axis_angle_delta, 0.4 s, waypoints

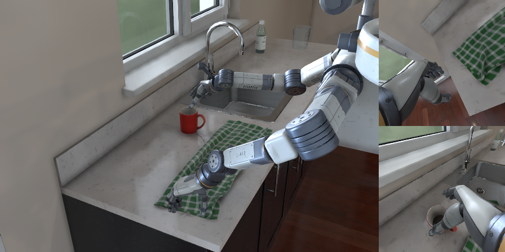R 666 -169 1054, 58 27 -76, 42 -91 0, 96, tips 15 -12 123, 21 106 124, 4 106 125, -12 107 122, -28 104 102. L 372 398 1012, -1 1 -100, -100 0 1, 60, tips 15 -9 124, 21 -84 126, 4 -84 125, -13 -85 122, -28 -87 110. Camera -48 1151 1749, 43 -77 -48, -88 -47 -2

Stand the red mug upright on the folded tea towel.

right position: 1.3 0.8 -5.7; thumb: 0.0 0.0 0.0; index: 0.0 0.0 0.0; middle: 0.0 0.0 -0.1; ring: 0.0 0.0 0.0; little: 0.0 0.0 0.1
left rotation: -0.09 -0.28 0.96 0.1; gripper: 6.0; thumb: 0.0 0.0 0.0; index: 0.0 0.0 0.0; middle: 0.0 0.0 0.0; ring: 0.0 0.0 0.0; little: -0.1 0.1 0.0
